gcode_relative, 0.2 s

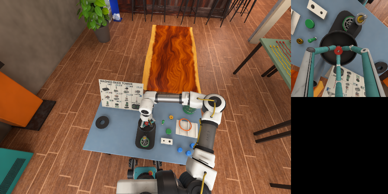R 437 -16 186, -1 0 -100, 10 99 0, 24, tips 0 -20 199, 12 8 198, -19 6 199. Base. Camera 114 -9 1113, 53 0 -85, -2 -100 0

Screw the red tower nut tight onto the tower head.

G91 G1 X0.7 Y-0.4 Z-0.1 A0.0 B-0.1 C-4.1 S9.0
M100 (thumb) 0.0 3.7 -2.6
M100 (index) -0.4 -1.0 -0.1
M100 (middle) 5.6 0.5 -2.0
M100 (base) 0.1 -0.3 0.0
